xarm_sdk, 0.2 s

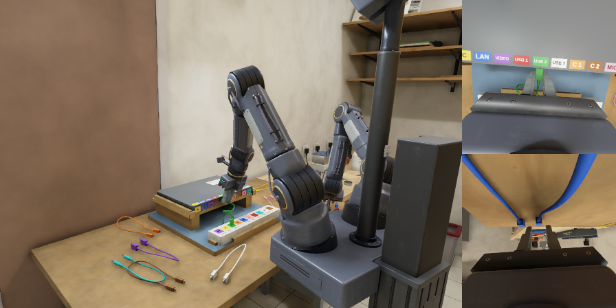R 396 -371 34, 52 -62 -59, 77 64 0, 28. L 477 169 109, 34 8 -94, 24 -97 0, 15. Base. Camera -485 773 543, 82 -53 -21, -54 -84 2
right.set_servo_cartesian([395.7, -370.7, 33.9, 179.6, 54.2, 129.5])
right.set_gripper_position(214)
left.set_servo_cartesian([476.6, 169.0, 109.5, 179.9, -20.5, 14.1])
left.set_gripper_position(114)
base.move(0.0, 0.0, 0.0)

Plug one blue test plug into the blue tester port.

right.set_servo_cartesian([397.0, -371.1, 20.4, 179.6, 54.1, 128.9])
left.set_servo_cartesian([486.8, 172.1, 110.0, 179.8, -22.2, 14.4])
left.set_gripper_position(0)
base.move(-0.1, 0.0, 0.0)
